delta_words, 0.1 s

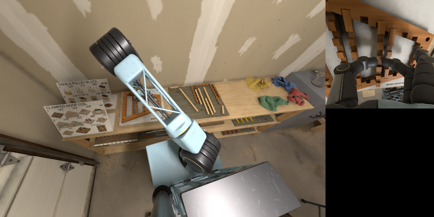R -188 848 641, 15 99 1, 98 -15 14, 8, tips 0 -17 158, 30 97 176, 0 15 161, -30 95 176. Base. Head -16 57. Camera 929, 0 84 54, 100 0 0

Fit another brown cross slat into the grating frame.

R down 4 near 1 tipleft 1 close 8t500505497i500500500m500491496r500500500 B500500500
